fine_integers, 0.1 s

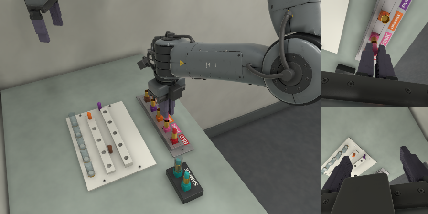R 534 22 264, 0 0 -100, 0 -100 0, 94. L 164 172 96, 0 0 -100, -72 -70 0, 11. Base. Camera 108 760 668, 9 -72 -69, -99 -11 -1
53369,2199,26424,31412,0,-2,9400,16365,17217,9581,28940,-12185,-17,1084,0,0,0

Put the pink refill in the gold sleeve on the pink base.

53376,2205,26441,31415,0,0,9400,16366,17271,9282,28910,-12147,16,838,2,-1,-1
